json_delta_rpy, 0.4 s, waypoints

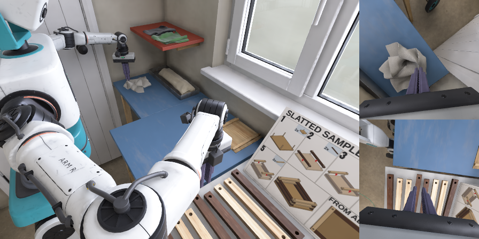R 397 -372 911, 0 0 -100, 100 0 0, 17. L 487 571 812, 0 0 -100, -87 50 0, 2. Base. Camera 147 -648 1452, 40 66 -63, 85 -52 -1

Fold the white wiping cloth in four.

{"left": {"position": {"x": -0.7, "y": -1.7, "z": 28.8}, "rotation": {"roll": -0.1, "pitch": 0.0, "yaw": 0.1}, "grip": 0.00}, "base": {"forward": 0.1, "left": 0.0, "turn_left": 0.0}}
